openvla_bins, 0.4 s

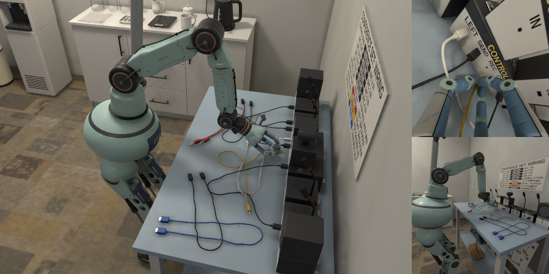R 298 51 1503, 83 53 16, 4 24 -97, 3, tips 0 -11 146, 4 2 142, -10 9 146. Base. Camera 1027, 0 -78 -62

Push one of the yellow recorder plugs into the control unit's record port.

133 129 128 127 143 117 0 128 128 128 128 128 128 128 128 128 128 128 128
